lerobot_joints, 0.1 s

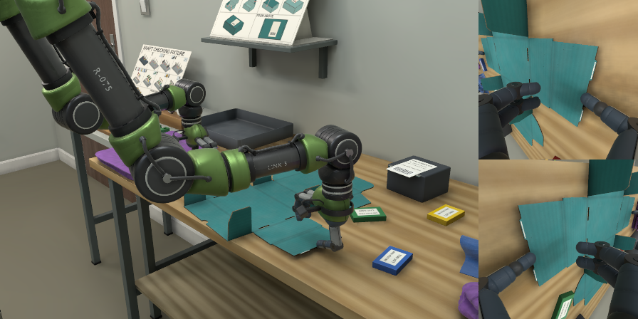R joints 12 17 77 -2 -92 -102, 566 -243 35, 1 62 -79, -1 79 62, 55, tips 0 -40 131, 12 32 131, -12 32 131. L joints 10 15 79 -2 -93 -99, 562 220 34, 2 -62 -79, 1 79 -62, 55, tips 0 40 132, 12 -32 131, -12 -32 131. Torso joints 676. Base. Camera -68 -1004 575, 48 80 -35, 85 -53 -4
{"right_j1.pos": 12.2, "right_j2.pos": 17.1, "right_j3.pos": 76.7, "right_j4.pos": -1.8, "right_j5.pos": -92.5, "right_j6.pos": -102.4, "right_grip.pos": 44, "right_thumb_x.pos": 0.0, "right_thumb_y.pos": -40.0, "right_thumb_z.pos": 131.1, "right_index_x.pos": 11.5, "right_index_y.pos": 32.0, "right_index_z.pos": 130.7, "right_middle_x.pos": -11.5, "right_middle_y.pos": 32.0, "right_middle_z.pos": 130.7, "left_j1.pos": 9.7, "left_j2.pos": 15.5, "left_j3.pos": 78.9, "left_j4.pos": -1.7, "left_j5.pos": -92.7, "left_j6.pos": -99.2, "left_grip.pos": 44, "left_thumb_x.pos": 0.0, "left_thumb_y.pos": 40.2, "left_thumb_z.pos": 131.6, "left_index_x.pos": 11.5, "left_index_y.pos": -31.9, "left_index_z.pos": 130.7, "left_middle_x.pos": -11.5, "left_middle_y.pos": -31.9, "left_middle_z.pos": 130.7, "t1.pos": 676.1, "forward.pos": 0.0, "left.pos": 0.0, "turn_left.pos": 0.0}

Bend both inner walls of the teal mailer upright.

{"right_j1.pos": 12.4, "right_j2.pos": 17.2, "right_j3.pos": 77.9, "right_j4.pos": 1.2, "right_j5.pos": -94.4, "right_j6.pos": -102.6, "right_grip.pos": 31, "right_thumb_x.pos": 0.0, "right_thumb_y.pos": -29.4, "right_thumb_z.pos": 129.6, "right_index_x.pos": 11.5, "right_index_y.pos": 32.5, "right_index_z.pos": 130.7, "right_middle_x.pos": -11.5, "right_middle_y.pos": 32.5, "right_middle_z.pos": 130.7, "left_j1.pos": 9.8, "left_j2.pos": 15.7, "left_j3.pos": 80.1, "left_j4.pos": 1.1, "left_j5.pos": -94.6, "left_j6.pos": -99.6, "left_grip.pos": 32, "left_thumb_x.pos": 0.0, "left_thumb_y.pos": 29.2, "left_thumb_z.pos": 129.6, "left_index_x.pos": 11.5, "left_index_y.pos": -32.4, "left_index_z.pos": 130.7, "left_middle_x.pos": -11.5, "left_middle_y.pos": -32.4, "left_middle_z.pos": 130.7, "t1.pos": 676.2, "forward.pos": 0.2, "left.pos": 0.0, "turn_left.pos": 0.0}
